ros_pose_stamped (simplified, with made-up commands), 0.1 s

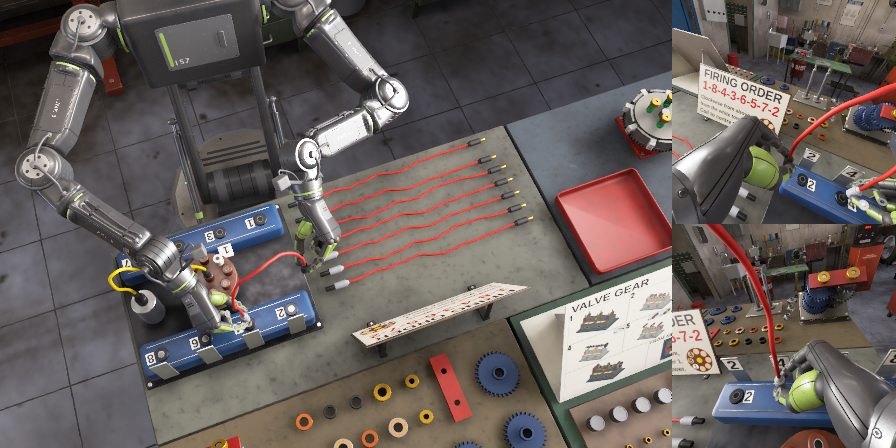R 672 -46 118, 11 69 -72, 99 -16 -1, 3, tips 14 35 124, 15 61 126, 7 45 63, -10 43 56, -22 42 51. L 619 108 194, 49 -52 -70, -73 -69 0, 3, tips 15 -34 124, 16 -58 126, 7 -45 63, -10 -43 55, -22 -42 50. Base. Camera 1074 48 1458, -38 10 -92, 26 97 0
right_pose: {position: {x: 0.6721, y: -0.0462, z: 0.1179}, orientation: {x: -0.706, y: -0.600, z: -0.285, w: 0.247}}
right_gripper: {position: 0.0034}
right_thumb: {thumb_x: 0.0144, thumb_y: 0.0349, thumb_z: 0.1242}
right_index: {index_x: 0.0153, index_y: 0.0613, index_z: 0.1261}
right_middle: {middle_x: 0.0069, middle_y: 0.0452, middle_z: 0.0629}
right_ring: {ring_x: -0.0100, ring_y: 0.0432, ring_z: 0.0556}
right_little: {little_x: -0.0219, little_y: 0.0419, little_z: 0.0510}
left_pose: {position: {x: 0.6188, y: 0.1079, z: 0.1944}, orientation: {x: 0.847, y: -0.364, z: 0.355, w: 0.155}}
left_gripper: {position: 0.0028}
left_thumb: {thumb_x: 0.0151, thumb_y: -0.0340, thumb_z: 0.1240}
left_index: {index_x: 0.0160, index_y: -0.0584, index_z: 0.1256}
left_middle: {middle_x: 0.0065, middle_y: -0.0452, middle_z: 0.0630}
left_ring: {ring_x: -0.0100, ring_y: -0.0434, ring_z: 0.0555}
left_little: {little_x: -0.0220, little_y: -0.0418, little_z: 0.0503}
base: {forward: 0.0000, left: 0.0000, turn_left: 0.000}

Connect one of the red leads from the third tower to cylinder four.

right_pose: {position: {x: 0.6725, y: -0.0470, z: 0.1117}, orientation: {x: -0.706, y: -0.600, z: -0.285, w: 0.247}}
right_gripper: {position: 0.0000}
right_thumb: {thumb_x: 0.0156, thumb_y: 0.0453, thumb_z: 0.1211}
right_index: {index_x: 0.0167, index_y: 0.0498, index_z: 0.1227}
right_ring: {ring_x: -0.0102, ring_y: 0.0434, ring_z: 0.0554}
right_little: {little_x: -0.0214, little_y: 0.0413, little_z: 0.0510}
left_pose: {position: {x: 0.6188, y: 0.1078, z: 0.1944}, orientation: {x: 0.847, y: -0.364, z: 0.355, w: 0.155}}
left_gripper: {position: 0.0000}
left_thumb: {thumb_x: 0.0165, thumb_y: -0.0444, thumb_z: 0.1209}
left_index: {index_x: 0.0173, index_y: -0.0480, index_z: 0.1221}
left_middle: {middle_x: 0.0065, middle_y: -0.0451, middle_z: 0.0631}
left_ring: {ring_x: -0.0102, ring_y: -0.0436, ring_z: 0.0553}
left_little: {little_x: -0.0217, little_y: -0.0418, little_z: 0.0503}
